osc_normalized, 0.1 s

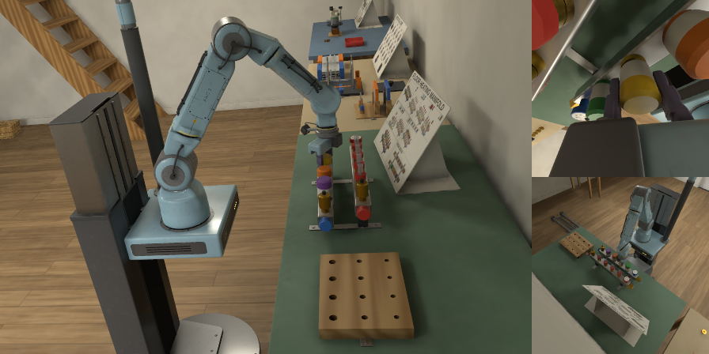R 502 108 938, -1 0 -100, -50 -86 1, 41. Base. Camera 536 -1285 1591, -15 89 -44, 99 11 -11

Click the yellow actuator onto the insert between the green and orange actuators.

[-0.001, 0.000, -0.027, 0.000, 0.000, 0.000, 0.14, 0.000, 0.000, 0.000]
